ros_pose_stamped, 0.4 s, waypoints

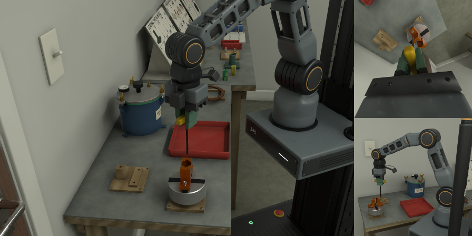R 488 109 231, 0 0 -100, -53 85 0, 15. Base. Camera 783 845 679, -30 -82 -48, -93 36 -4
pose: {position: {x: 0.4882, y: 0.1086, z: 0.2307}, orientation: {x: 0.278, y: -0.961, z: 0.000, w: 0.001}}
gripper: {position: 0.0153}
base: {forward: 0.0000, left: 0.0000, turn_left: 0.000}

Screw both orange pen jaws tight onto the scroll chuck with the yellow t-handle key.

pose: {position: {x: 0.5099, y: 0.1464, z: 0.2476}, orientation: {x: 0.655, y: -0.755, z: 0.001, w: 0.001}}
gripper: {position: 0.0005}
